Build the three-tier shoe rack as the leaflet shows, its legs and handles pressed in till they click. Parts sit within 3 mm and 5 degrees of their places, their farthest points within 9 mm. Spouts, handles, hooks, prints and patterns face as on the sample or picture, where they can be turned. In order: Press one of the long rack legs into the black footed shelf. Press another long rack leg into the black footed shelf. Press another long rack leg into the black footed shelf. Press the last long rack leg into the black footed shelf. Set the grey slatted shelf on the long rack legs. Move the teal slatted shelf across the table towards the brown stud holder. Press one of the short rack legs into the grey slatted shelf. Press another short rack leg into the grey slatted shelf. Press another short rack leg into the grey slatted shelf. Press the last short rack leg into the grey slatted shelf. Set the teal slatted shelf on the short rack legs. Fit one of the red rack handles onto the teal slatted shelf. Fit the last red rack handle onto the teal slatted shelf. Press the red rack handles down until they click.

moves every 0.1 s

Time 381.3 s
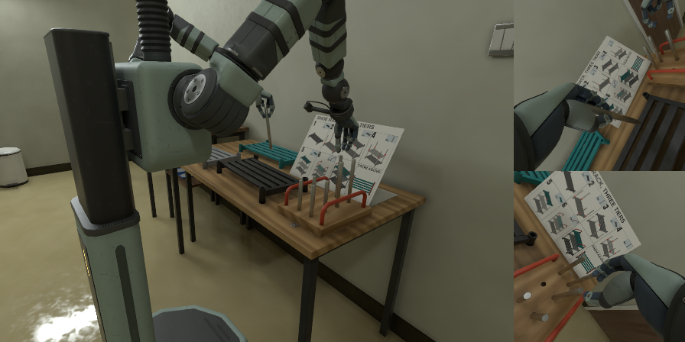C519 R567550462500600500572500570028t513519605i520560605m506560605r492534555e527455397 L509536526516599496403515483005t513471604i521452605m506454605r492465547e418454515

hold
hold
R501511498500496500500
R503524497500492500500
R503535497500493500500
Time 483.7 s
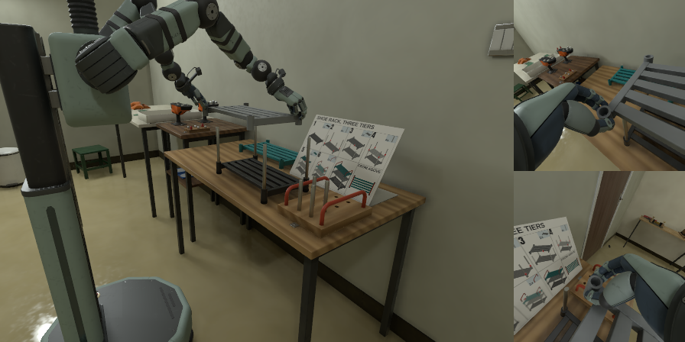C519 R538531501538587532565500424017t511521604i519550605m504550604r491536546e461457465 L445532555554584505509500400018t513478605i520446605m505449605r492464547e397437541

R514500511500499500500 L513499509500499500500
R519500515 L517499513
R519499515501499500500 L517498512
R516498513 L514498510501500500500
R511498509 L509498507
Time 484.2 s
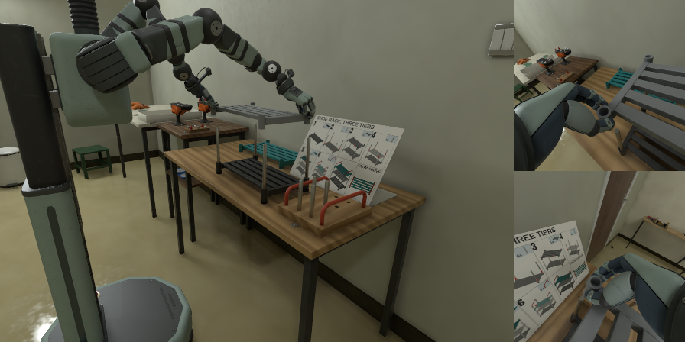C519 R548531508537587533566501425017t511521604i519550605m504550604r491536546e463467471 L454532561554584506510500401018t513478605i520446605m505449605r492464547e398440545

R505498504 L504498503
L501498501500500499500
L499498499
hold
L499499499500500500500
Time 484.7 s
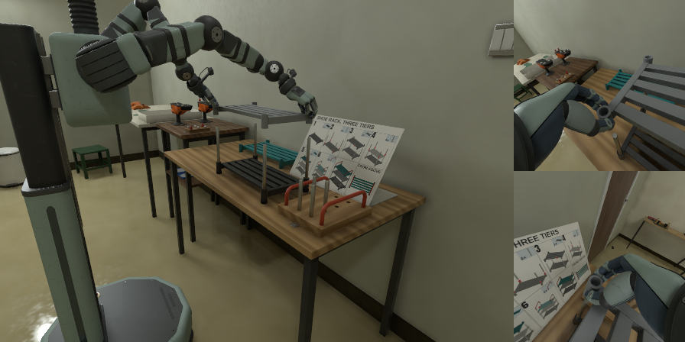C519 R549531510537586534566501425017t511521604i519550605m504550604r491536546e463470472 L455531562554584506511501401018t513478605i520446605m505449605r492464547e398440545

L499499499
hold
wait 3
R498498497 L498499498
hold
hold
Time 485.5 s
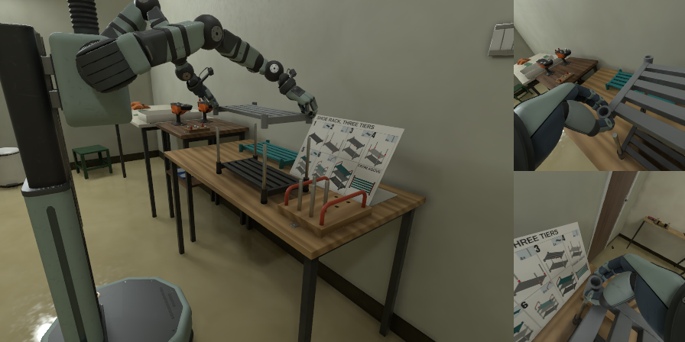C519 R549531510537586534566501425017t511521604i519550605m504550604r491536546e463470472 L455532562554584506511500401018t513478605i520446605m505449605r492464547e398440545

hold
R499505498 L499505498
R500511497 L500512498
R501514496 L501515498
R501514497501500499500 L501514498
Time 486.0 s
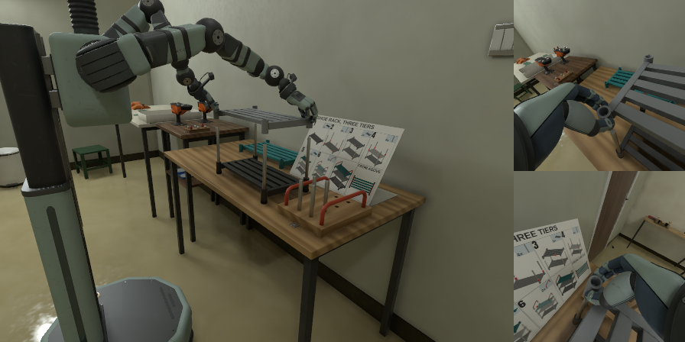C519 R550536509537586534566501425017t511521604i519550605m504550604r491536546e464472472 L456537562554584506511500401018t513478605i520446605m505449605r492464547e402443545

R500514497 L500514497
R499512497 L500514497
R499513497 L499514498
R499513498 L499514499
R499512499 L499514499
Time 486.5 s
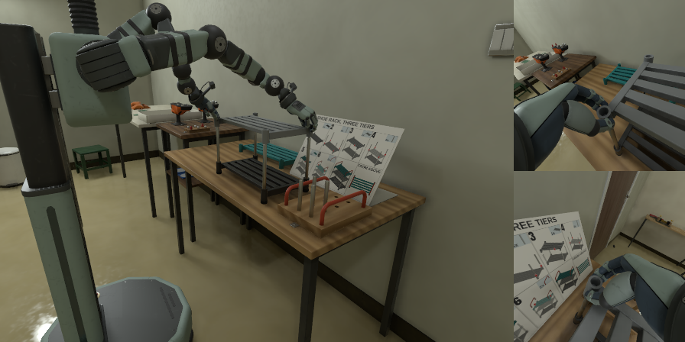C519 R550543509538586534566501425017t511521604i519550605m504550604r491536546e465476472 L456545561554584507511501401018t513478605i520446605m505449605r492464547e408449544

R498510499 L499511499
R498506498 L498506499
L498504499500500500500
hold
hold
